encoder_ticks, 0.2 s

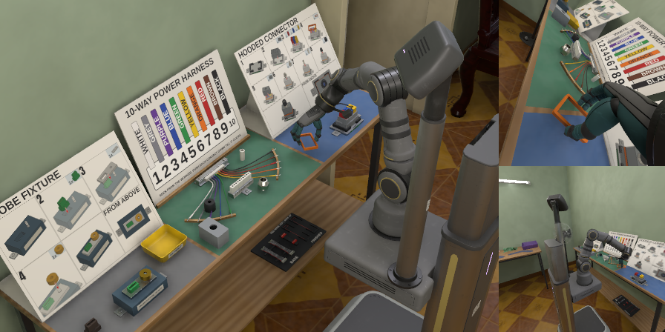R joints 6 13 -26 114 51 62 -113, 426 -82 47, 1 2 -100, 60 80 2, 42, tips 13 10 105, 18 64 105, 3 65 105. Torso joints 416. Base. Camera -544 1335 1372, 50 -58 -64, -77 -63 -2
2119,2195,1755,3345,2632,2758,763,42,13,10,105,18,64,105,3,65,105,416,0,0,2048

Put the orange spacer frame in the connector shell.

2151,2150,1708,3327,2610,2745,877,27,13,22,103,18,58,105,3,61,105,416,0,0,2048
